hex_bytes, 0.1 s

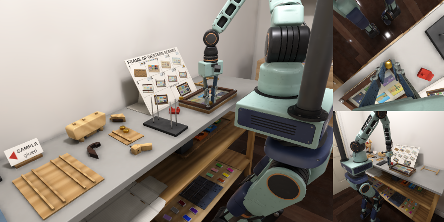R 183 400 986, 0 100 0, -91 0 -42, 23. Base. Camera 477, -3 41 91, 100 6 0

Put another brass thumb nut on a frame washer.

7D27FD80E800800800FF6800800800
